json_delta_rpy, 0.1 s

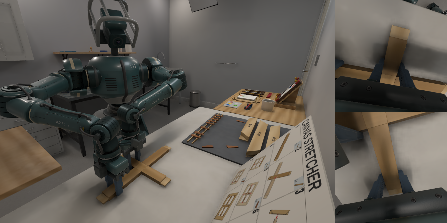R 527 -193 14, 0 0 -100, 94 35 0, 35. L 444 -95 13, 0 1 -100, -35 94 1, 35. Base. Camera 944 -266 422, -78 52 -35, 56 83 0

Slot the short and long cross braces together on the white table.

{"right": {"rotation": {"roll": -0.1, "pitch": 0.1, "yaw": 0.1}, "grip": 0.46}, "left": {"grip": 0.45}}
